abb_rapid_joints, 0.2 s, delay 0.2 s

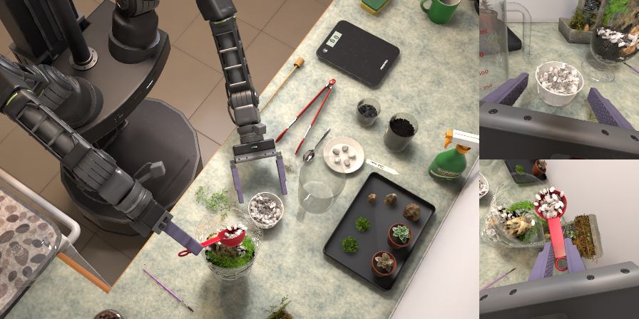R joints 15 9 9 80 -8 37 86, 684 -354 1226, 79 5 -61, 60 -19 77, 21. L joints -13 45 0 99 129 23 17, 691 -83 960, 66 -64 -40, -70 -72 0, 108. Torso joints 537. Camera 959 -575 2375, -24 35 -91, 83 56 -1
T_ROB_R: MoveAbsJ [15.4,9.1,9.1,79.8,-7.9,37.4,86.3], vmax, fine, tool0;
T_ROB_R: g_MoveTo 21.0;
T_ROB_L: MoveAbsJ [-12.9,44.6,-0.4,99.3,128.9,23.4,17.2], vmax, fine, tool0;
T_ROB_L: g_MoveTo 107.6;
Set_torso [536.7];

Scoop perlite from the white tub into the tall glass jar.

T_ROB_R: MoveAbsJ [21.1,6.0,13.2,88.0,0.6,22.7,57.3], vmax, fine, tool0;
T_ROB_R: g_MoveTo 0.0;
T_ROB_L: MoveAbsJ [-11.6,38.3,-0.3,105.9,127.1,24.0,17.9], vmax, fine, tool0;
